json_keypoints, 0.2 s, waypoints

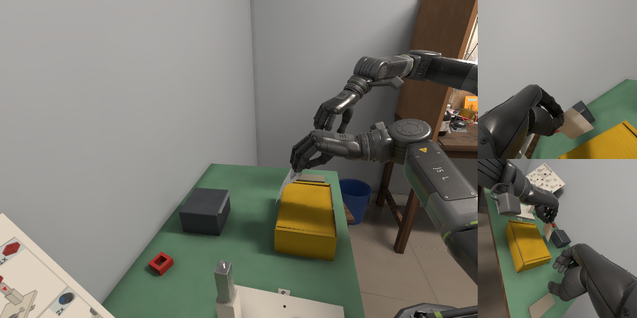R 487 -226 194, 15 10 -98, 80 58 18, 26, tips 15 26 124, 21 68 125, 4 67 126, -13 68 122, -27 70 109. L 592 -40 194, 67 -6 -74, -74 7 -67, 0, tips 15 -40 123, 20 -51 125, 4 -52 125, -12 -48 121, -27 -50 109. Base. Camera 618 483 471, 20 -87 -44, -98 -19 -7
{"right": {"points": [469.3, -237.9, 312.5, 468.6, -239.0, 190.3, 505.4, -212.3, 198.6], "thumb": [14.9, 26.1, 124.3], "index": [21.3, 67.5, 125.0], "middle": [4.0, 67.0, 125.8], "ring": [-12.9, 67.5, 122.0], "little": [-27.4, 70.0, 109.2]}, "left": {"points": [511.7, -32.5, 283.0, 584.3, -39.6, 187.2, 599.1, -41.0, 200.6], "thumb": [15.2, -40.4, 123.0], "index": [20.2, -50.8, 124.8], "middle": [4.3, -52.3, 124.5], "ring": [-11.8, -48.1, 120.7], "little": [-27.4, -49.6, 108.7]}, "base": [0.0, 0.0, 0.000]}

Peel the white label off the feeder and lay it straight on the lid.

{"right": {"points": [469.5, -237.9, 312.2, 468.6, -239.2, 190.0, 505.6, -212.3, 198.3], "thumb": [14.4, 25.7, 124.0], "index": [21.3, 67.7, 125.0], "middle": [4.0, 67.0, 125.9], "ring": [-12.9, 67.4, 122.1], "little": [-27.2, 70.2, 109.2]}, "left": {"points": [496.9, -32.6, 281.0, 569.4, -40.2, 185.1, 584.2, -41.8, 198.5], "thumb": [16.8, -49.1, 119.8], "index": [19.8, -42.1, 121.1], "middle": [4.5, -48.7, 122.7], "ring": [-11.8, -47.9, 120.6], "little": [-27.3, -49.6, 108.7]}}
